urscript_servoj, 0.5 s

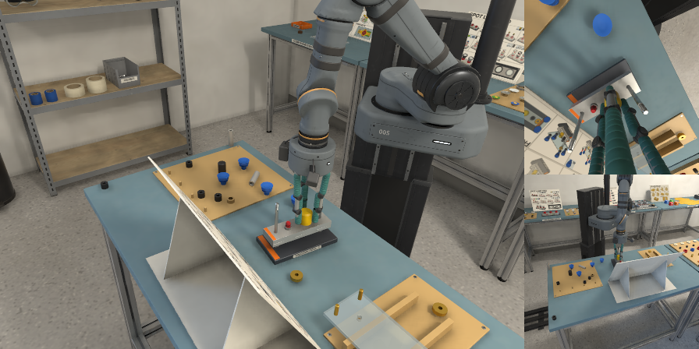R joints -30 92 38 134 -3 9 57, 324 -159 72, 0 0 -100, -87 49 0, 32. Torso joints 868. Base. Camera 1089 20 678, -79 -30 -54, -37 93 2
servoj([-0.5264, 1.5998, 0.6636, 2.3465, -0.0592, 0.1524, 0.9945])
rq_move(191)
set_torso([0.868])
set_base([0.000, 0.000, 0.0000])

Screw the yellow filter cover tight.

servoj([-0.5444, 1.6231, 0.6690, 2.3289, -0.0392, 0.1667, 1.8060])
rq_move(202)
set_base([0.000, 0.000, -0.0005])
